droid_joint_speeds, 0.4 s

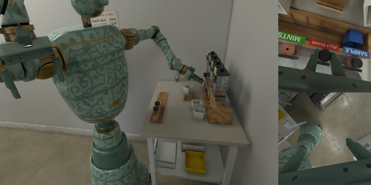R joints -39 99 88 132 -120 157 172, 250 -341 456, 0 0 -100, 0 -100 0, 110. L joints 72 96 -113 114 0 -45 -54, 398 560 140, 74 33 -58, -41 91 0, 30. Torso joints 387. Base. Camera 730 -490 610, -58 68 -45, 79 61 -10

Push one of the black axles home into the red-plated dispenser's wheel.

[0.00, 0.00, 0.00, 0.00, 0.00, 0.00, 0.00, 0.00, 0.00, -0.05, 0.04, -0.07, 0.05, 0.04, -0.05, 0.99, 0.000, 0.000, 0.000, 0.000]
